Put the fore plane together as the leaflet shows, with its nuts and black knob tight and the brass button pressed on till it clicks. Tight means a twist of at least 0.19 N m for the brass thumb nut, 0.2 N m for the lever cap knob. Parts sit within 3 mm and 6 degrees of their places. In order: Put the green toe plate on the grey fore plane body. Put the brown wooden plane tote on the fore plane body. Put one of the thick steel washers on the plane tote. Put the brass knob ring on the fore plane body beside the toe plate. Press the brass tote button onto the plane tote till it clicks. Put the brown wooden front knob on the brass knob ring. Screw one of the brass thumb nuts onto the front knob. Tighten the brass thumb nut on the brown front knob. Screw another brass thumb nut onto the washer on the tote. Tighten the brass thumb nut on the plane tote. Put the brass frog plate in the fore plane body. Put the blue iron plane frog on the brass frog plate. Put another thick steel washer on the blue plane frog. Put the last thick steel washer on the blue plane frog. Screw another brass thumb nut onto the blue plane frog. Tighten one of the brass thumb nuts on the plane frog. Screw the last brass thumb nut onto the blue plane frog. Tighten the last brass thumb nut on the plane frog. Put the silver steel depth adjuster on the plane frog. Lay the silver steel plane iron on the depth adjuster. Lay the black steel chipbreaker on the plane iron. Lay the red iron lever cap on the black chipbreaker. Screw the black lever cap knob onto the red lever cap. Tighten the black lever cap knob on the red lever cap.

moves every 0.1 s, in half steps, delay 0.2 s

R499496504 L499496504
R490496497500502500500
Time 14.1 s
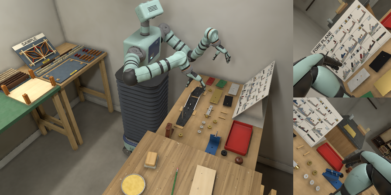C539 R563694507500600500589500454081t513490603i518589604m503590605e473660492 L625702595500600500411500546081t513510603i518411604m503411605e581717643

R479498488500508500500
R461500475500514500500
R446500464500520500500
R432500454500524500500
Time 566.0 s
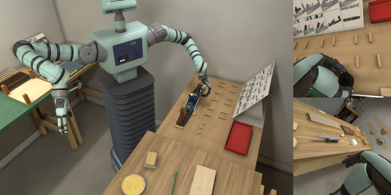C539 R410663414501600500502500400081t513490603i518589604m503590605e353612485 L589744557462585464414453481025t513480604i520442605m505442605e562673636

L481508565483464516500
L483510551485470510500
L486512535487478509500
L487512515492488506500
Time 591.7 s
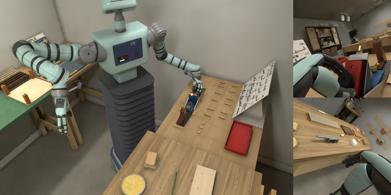C539 R410663414501600500502500400081t513490603i518589604m503590605e353612485 L580750568467571439441535573037t513485604i520436605m505435605e518703632

L498498499536424564500e495454555
L499498498531430559500e499476527
L501498496530432556500e495504496
L503498497533430559500
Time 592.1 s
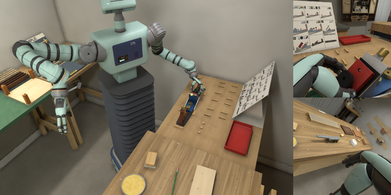C539 R410663414501600500502500400081t513490603i518589604m503590605e353612485 L579750568466571438408488537037t513485604i520436605m505435605e515696642

L502498499536426562500
L502500501540424565500
L502498501539424567500t500497500i500503500m500502500
L502498499537424567500t500495500i500505500m500505500e587504464
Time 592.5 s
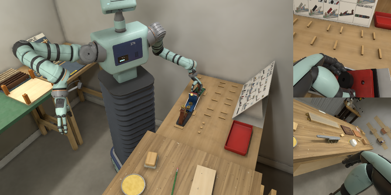C539 R410663414501600500502500400081t513490603i518589604m503590605e353612485 L579750568467570437426439471037t512485604i520436605m505435605e520699637

L502498499536430562500
L502498501524458540500t500496500i500505500m500504500
L502498501507490510500t501501500i500505500m500504500
L500498500488530476500i500505500m500504500
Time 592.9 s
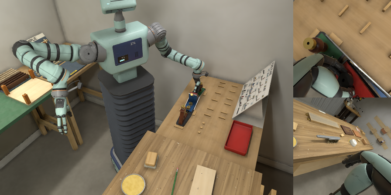C539 R410663414501600500502500400081t513490603i518589604m503590605e353612485 L580750568468571437479430432030t511483605i520441605m505440605e536699632

L500498500471562448500i500505500m500504500
L498498499464576436500t500494499i500502499m500501499
L498498499463578431500t500486498i499504499m500502499
L498498499463578431500t500480496i499506498m500505498
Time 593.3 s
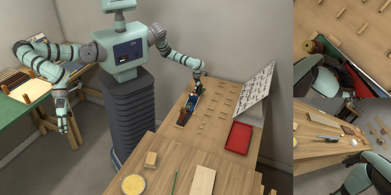C539 R410663414501600500502500400081t513490603i518589604m503590605e353612485 L580750567466571438436434460028t513484605i520444606m505443605e523701635

L498500501463578433500t499481495i499508498m500506498
L499500502462574435500t499482495i499510497m500508497e484476529
L499502502466568438500t498483495i498511497m499509497
L501504502467568441500i498511497e501512488
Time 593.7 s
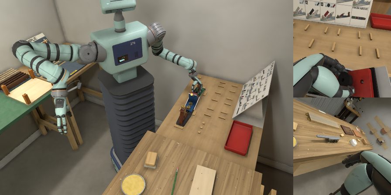C539 R410663414501600500502500400081t513490603i518589604m503590605e353612485 L579749567466571438406474523025t514480604i520443605m506442605e514696641

L503502503466570438500
L501502502462574435500
L502502501463576433500t496484496
L504502501472556451500t498493499i500505499m500504499
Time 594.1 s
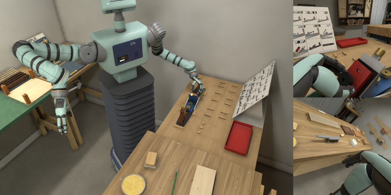C539 R410664414501600500502500400081t513490603i518589604m503590605e353612485 L579750567467571438425520563025t515480604i520443605m505442605e516702635

Lt501500500i501500500m500501500
L504502501508486515500t501501500i500499500m500499500
L502502501525450544500t500502500i499499500m500498500
L502500501535430560500t499502500i499498500
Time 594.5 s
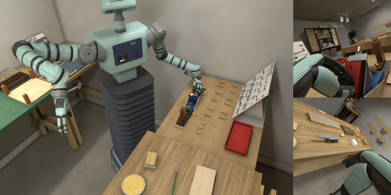C539 R410663414501600500502500400081t513490603i518589604m503590605e353612485 L580750568467571438451543576028t515481605i521441606m505441605e521703632

L500500500536426564500t499503500i499497500m500497500e478456556
L500500500533428561500t499504500i499495500m500496500e500454550
L499498498530432556500t499503500i499495500e501476525
L501498496530436554500t498502500
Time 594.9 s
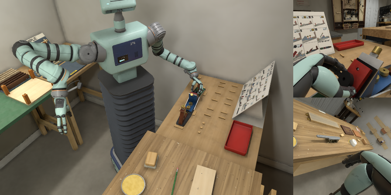C539 R410663414501600500502500400081t513490603i518589604m503590605e353612485 L579750568466571439412499547032t515484605i521439605m505439605e516695643

L503500497535430560500m501499500
L502498499538424565500t499500500i500501500m501499500e524528467
L502498499538422565500
L502498499538424565500t500496500i500503500m500503500
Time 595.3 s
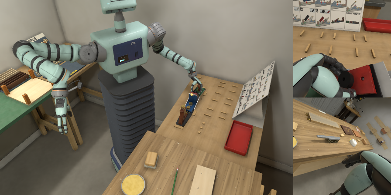C539 R410663414501600500502500400081t513490603i518589604m503590605e353612486 L579750568466570437416447485039t513486605i520434606m506436605e518698640

L502500499539424567500t500494500i500505500m500505500
L502500499536432562500i500505500
L502498499523460538500t501495500i500506500m500505500
L502498499506494508500t502500500i500506500m500505500
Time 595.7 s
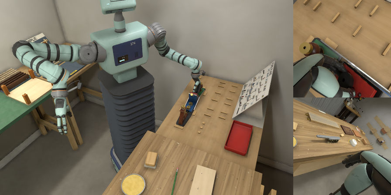C539 R410663414501600500502500400081t513490603i518589604m503590605e353612485 L580750568468571437472429435031t511483605i520439606m506440605e536698634

L500498500487532473500i500506500
L498498499470564446500i500506500m500499500
L498498499464576436500t500493499i500502499m500502499
L498498499463578433500t499486497i499504498m499504498
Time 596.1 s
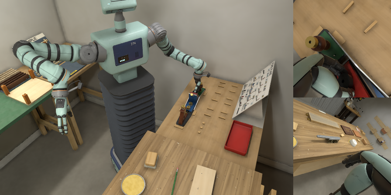C539 R410663414500600500502500400081t513490603i518589604m503590605e353612485 L580750567467571437458430443029t513484605i520443606m506442605e529699635

L496500499461578431500t499480495i499507497m499508497
L498500499463576433500t499481495i499509497m499508497
L498500501466570438500
L499502502468564443500t498484496i499510498
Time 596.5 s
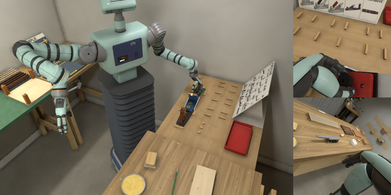C539 R410663414501600500502500400081t513490603i518589604m503590605e353612486 L579749567466571438410457501025t514481604i520443605m505442605e516696641

L503504505468566443500m500509497e499512487
L503504503466572438500t497484496
L502502501463576433500
L502502501461576433500t495484496i498509498m500508498
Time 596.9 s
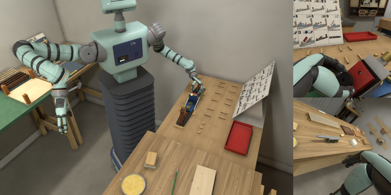C539 R410663414501600500502500400081t513490603i518589604m503590605e353612486 L580750567466571439420512558025t515481604i521443605m505443605e516698639

L504502501470556450500t498493498i499504499m500504499
L504502501t502500500i501500500m500501500
Lt501501500i500499500m500500499
Lt500502500i500499500m500499499
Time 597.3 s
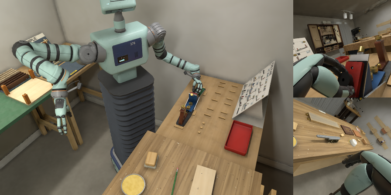C539 R410663414501600500502500400081t513490603i518589604m503590605e353612485 L579750567468571437458548577026t515481604i521442606m505442605e522704631

Lt499503500i499498500m500498499
Lt500504500i499497500m500497500
Lt499504500i499494499m500495500
Lt498502500i499494499m500496500
Li499495499m500498500
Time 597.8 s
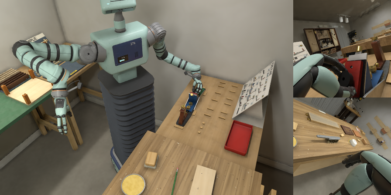C539 R410663414501600500502500400081t513490603i518589604m503590605e353612485 L580750568468571438458548577034t515485604i521438606m505438605e523703631

Li499499500
L500498500501498502500t498500500
L500498500511478520500i500502501
L501498498524448546500
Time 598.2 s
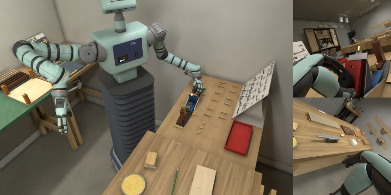C539 R410663414501600500502500400081t513490603i518589604m503590605e353612485 L580750568467571438457547577038t513486604i520434605m505436605e523703632

L500500500533432559500
L498500499535428560500e486450556
L498500499534432557500e511446555
L499498496528438554500e510470530
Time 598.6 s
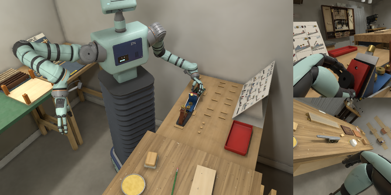C539 R410663414501600500502500400081t513490603i518589604m503590605e353612485 L580750568466571439415505553037t512486604i520436606m505436605e517696642

L501496496527440551500
L501498496530436554500
L502500499535428560500m500499501e514530466
L502500501538424565500t502499500
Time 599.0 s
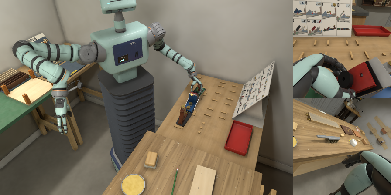C539 R410663414501600500502500400081t513490603i518589604m503590605e353612486 L579750567466570437408461505038t511487604i520435606m505436605e518694644

L502498499540424565500t504498500m500500501
L501500498539426567500t502500500i499501499m500505500
L501500498536428564500
L501498498527452545500m500505500
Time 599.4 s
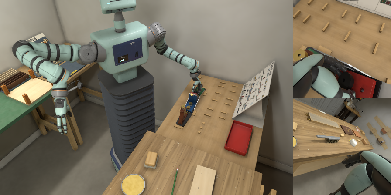C539 R410663414501600500502500400081t513490603i518589604m503590605e353612485 L580750568468571437444432453038t512486604i520435606m505436605e531697637

L501498498512482518500m500504500
L499498498490522483500m500504500
L496498499474558453500m500504500
L496498499466574438500m500504500
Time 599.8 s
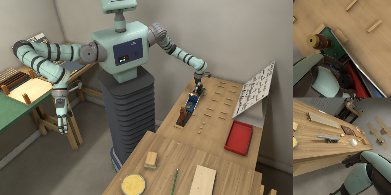C539 R411663414500600500502500400081t513490603i518589604m503590605e353612485 L580750567468571437470429436036t513487604i520434605m505442605e537696635

L496498499463578431500t499495499i500502500m500501499
L498498499461578431500t500488499i499506500m500504499
L499498496461578433500t501482496i499509499m500507497
L501498496464572436500t501485497
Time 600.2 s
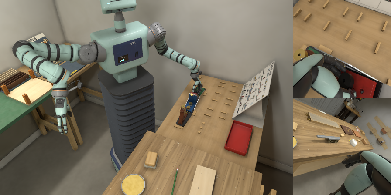C539 R410663415501600500502500400081t513490603i518589604m503590605e353612486 L579750568466571438415448488031t513483604i520435605m505443605e519696641

L501498496468562443500t501485496i500507499m500511496
L502500499471558448500m500512497e499502498
L502500499470562446500e473548455
L501498498466570438500
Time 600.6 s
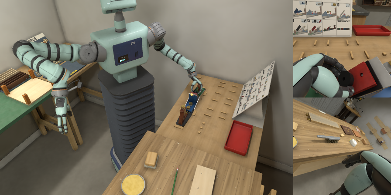C539 R410663415501600500502500400081t513490603i518589604m503590605e353612486 L579750568466571439408487536026t514480604i520440605m505443605e519692645

L499496498462574435500t498485496
L501496498464572438500t499489497i499504499m500508497
L501498498478544460500t500496499i500501500m500503499
L498498499496508493500t501501500i500499500m500500499
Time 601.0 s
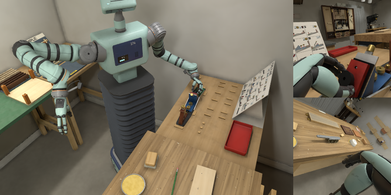C539 R410663414501600500502500400081t513490603i518589604m503590605e353612485 L580750567467571438444538573025t514480604i520440605m504444605e522703632

L496498499517470530500t500501500i500498500m500498500
L498498499530440554500t500502500i500498500m500498500
L498500501536426564500t501502500i500497500m500497500e468460555
L500500500538424565500t501503500i500496500m500497500
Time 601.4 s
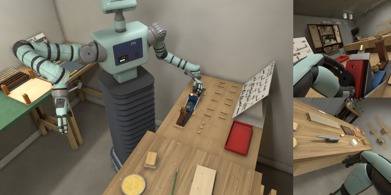C539 R410663414501600500502500400081t513490603i518589604m503590605e353612485 L580750567467571438432528568029t514482604i520439605m504443605e518701636

L499498498532432557500m500497500
L497496495527440551500t500501500e502484515
L499496496527440551500i500501500m500498501
L502498499534432557500t500499500i500502500
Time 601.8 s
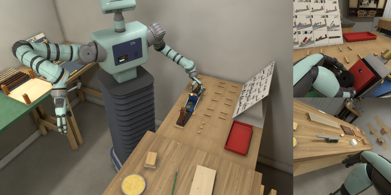C539 R410663414501600500502500400081t513490603i518589604m503590605e353612485 L579750567466571438406477526035t515485604i520435605m504440604e519691646

L502500499538424563500
L502500499538422565500
L503498497537424567500t498496501i500503501m501503501
L502500499539424567500t498499501i500504501m501504501
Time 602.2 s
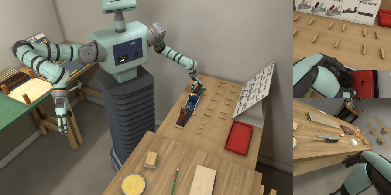C539 R410663414501600500502500400081t513490603i518589604m503590605e353612485 L579750568467570437429437467033t515484604i520437605m505439605e524696640

L502500499534436555500t499500500m501504500
L501498498520466533500t500501500i500505500m500505500
L501498498501500502500i500506500m500501500e500506494
L499498498483540466500i500506500e442520508
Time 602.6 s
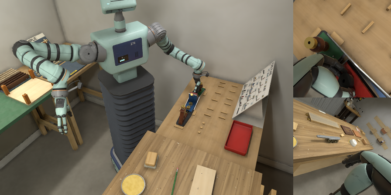C539 R411663414500600500502500400081t513490603i518589604m503590605e353612485 L580750568467571437479430432030t512485605i520441606m506443605e540695635

L497498497469568441500i500506500
L496498499463576433500t500498500i500502500
L496498499461578433500t500492499i499504499m500504499
L497500497461578431500t500485497i499507497m500507497
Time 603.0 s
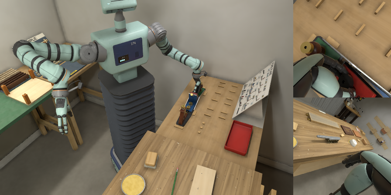C539 R410663414501600500502500400081t513490603i518589604m503590605e353612485 L580750568467571438439434457029t514486605i520445606m506443605e525697638

L497500495463574433500t501481495i499512496m499509496
L497498495466566443500t501483496i499512496
L499500498473558449500i499511497
L500500500473558449500i498511497m500508497e485526479
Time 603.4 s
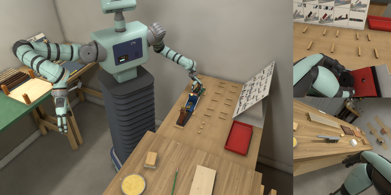C539 R410663415501600500502500400081t513490603i518589604m503590605e353612485 L580750568466571438406471518025t513482604i520444606m505444605e519692645

L498500499468566443500m500507498
L497498497462574435500t499484496i498513496
L499500498461576433500i499512497
L498500499470562446500t500492499i499507499m500504499
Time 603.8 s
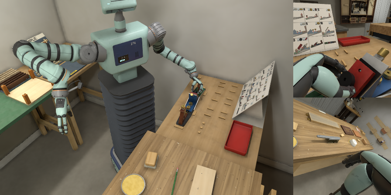C539 R410663414501600500502500400081t513490603i518589604m503590605e353612486 L580750567467571438429524566024t514481604i520443606m505445605e518700637

L498500499485530473500t501499500i499500500m500501500
L498500499498508493500t501501500i499499500m500499500
Lt500502500i500498500
Lt500502500i500498500m500498500
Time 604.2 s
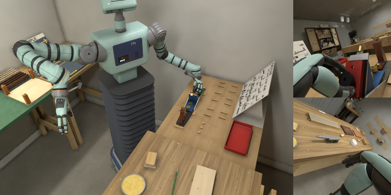C539 R410663414501600500502500400081t513490603i518589604m503590605e353612485 L580750567467571437458549577027t515482605i520442606m505444605e523703632

Lt500503500i500498500m500498500
Lt499504500i500493500m500493500
L498500499t499502500i500493499m501492500
Lt498501500i500493499
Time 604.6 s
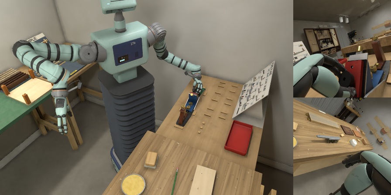C539 R410663414501600500502500400081t513490603i518589604m503590605e353612485 L580750568467571438458548577034t515486605i520438606m504439605e523703632

Li500495499m501497500
Li500498500
L501500498501498502500i500502500m500501500
L501500498508482515500t498499500
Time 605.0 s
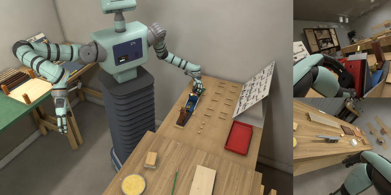C539 R410663414501600500502500400081t513490603i518589604m503590605e353612486 L580750568467571438458548577040t514486605i520433605m505435605e523703632

L498500499522454540500t499498500i500500501
L498500499532434557500t500491499i499502500m500503499e456472544
L498500499534428562500t502485498i499506500m500506499
L499500498533430559500t501502500i500501500m500499500e511442557
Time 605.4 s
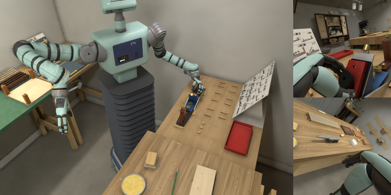C539 R410663414501600500502500400081t513490603i518589604m503590605e353612485 L580750568466571439427521565036t512484604i520435605m505436605e517699638

L497498495529436552500e513462535
L500498494528440549500t501508501m500496501
L502500494530438554500
L503500497534430562500t500501500i499497500e507532467
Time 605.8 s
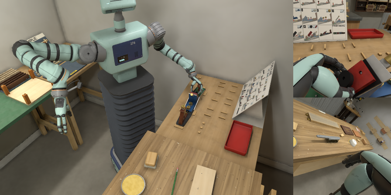C539 R410663415501600500502500400081t513490603i518589604m503590605e353612485 L579750568466571438406469515036t513486605i520437605m505436605e518692645

L503500497538424565500
L503500497538424565500t501497500i499499501
L501500498538424565500t501494500i500504500m500504500
L501500496540426565500
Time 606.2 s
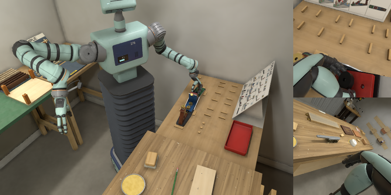C539 R410663414501600500502500400081t513490603i518589604m503590605e353612485 L579750568467570437434435463038t512486605i519435605m506436605e525697639

L503500497530446550500t500495500i500505500m500505500
L503500497516474523500t501500500i500505500m500504500
L501500498496512491500i500505500m500504500
L499500498477550458500i500505500m500504500
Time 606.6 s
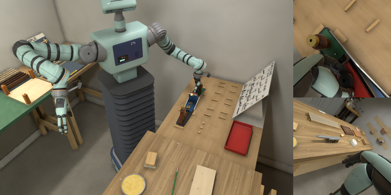C539 R410663414501600500502500400081t513490603i518589604m503590605e353612485 L580750568468571438477430432030t510484605i520441605m506441605e540695634

L499500498466570438500i500505500m500499500
L496498499463578431500t500497500i500501500m500501500
L496500499463578431500t500490498i500503499m500503499
L497500497461578431500t500483496i499506498m500507498
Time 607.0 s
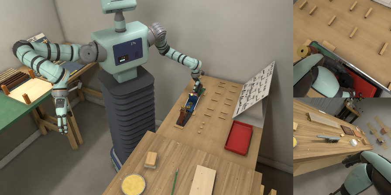C539 R410663414501600500502500400081t513490603i518589604m503590605e353612485 L580750568466571438422442477029t513484605i520443606m506442605e523697639

L497500495464572436500t501482495i499510497m499508497
L499500496470562446500t500485496
L501500498472556451500t500485496i499511497m500509497e513486512
L501502498472560446500i499512497e478538467
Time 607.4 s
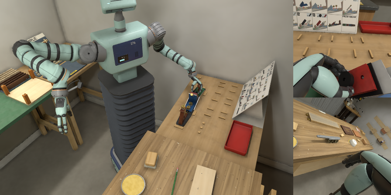C539 R410663415501600500502500400081t513490603i518589604m503590605e353612485 L580750568466571438407484533025t513480604i520442605m505444605e519691646

L499500498467568441500t500484496m500507498
L496498499462576435500
L498500499463576433500i499510497
L498500499472554453500
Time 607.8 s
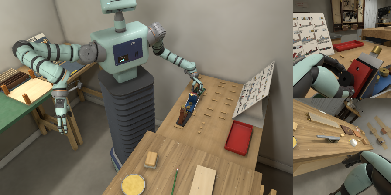C539 R410663414501600500502500400081t513490603i518589604m503590605e353612486 L580750567467571438433528569024t512480604i520442605m505444605e518700636

L498500499489524480500
Lt500485496i498513497m500508497
hold
Lt499487497i498511498m500507498
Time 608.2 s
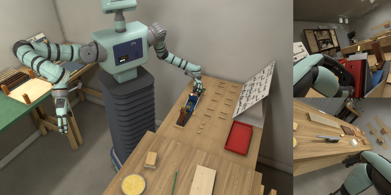C539 R410663414501600500502500400081t513490603i518589604m503590605e353612485 L580750567467571438459549577024t513480604i520442605m505444605e523703632

Lt500494499i500505499m500503499
L498500499501498502500t501500500i500499500m500499500
L498502499512476522500t501501500i500498500
L498502501528446547500t501501500i500498500m500498500
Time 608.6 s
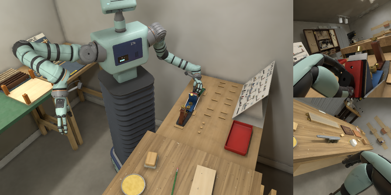C539 R410663414501600500502500400081t513490603i518589604m503590605e353612485 L580750567467571437458548577026t512481604i520442605m505443605e523703632

L498502501535430560500t501502500i500497500m500498500e457466550
L498500499536426562500t501504500i500496500m500496500
L499500498533430559500t501504500i499496500m500496500e515444556
L497500495529438552500t500502500i499496500e499482518
